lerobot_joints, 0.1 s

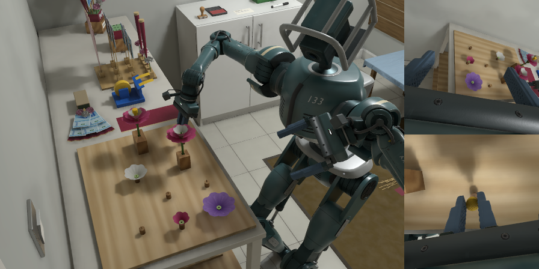R joints 111 96 -114 134 -106 76 43, 350 -373 92, 30 -2 -95, -5 -100 0, 19. L joints 56 69 -2 137 92 -81 -133, 378 220 386, 75 -49 -45, -41 -87 27, 110. Torso joints 332. Base. Camera 932 735 1021, -41 -68 -61, -84 55 -4
{"right_j1.pos": 111.3, "right_j2.pos": 95.8, "right_j3.pos": -114.2, "right_j4.pos": 133.8, "right_j5.pos": -105.6, "right_j6.pos": 76.5, "right_j7.pos": 42.9, "right_grip.pos": 17, "left_j1.pos": 55.9, "left_j2.pos": 68.5, "left_j3.pos": -2.2, "left_j4.pos": 137.0, "left_j5.pos": 92.1, "left_j6.pos": -80.9, "left_j7.pos": -133.5, "left_grip.pos": 100, "t1.pos": 332.4, "forward.pos": 0.0, "left.pos": 0.0, "turn_left.pos": 0.0}

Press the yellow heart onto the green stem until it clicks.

{"right_j1.pos": 114.4, "right_j2.pos": 94.0, "right_j3.pos": -108.4, "right_j4.pos": 133.9, "right_j5.pos": -99.1, "right_j6.pos": 82.9, "right_j7.pos": 43.4, "right_grip.pos": 0, "left_j1.pos": 55.8, "left_j2.pos": 68.5, "left_j3.pos": -2.1, "left_j4.pos": 137.0, "left_j5.pos": 92.1, "left_j6.pos": -80.9, "left_j7.pos": -133.5, "left_grip.pos": 100, "t1.pos": 332.4, "forward.pos": 0.0, "left.pos": 0.0, "turn_left.pos": 0.0}
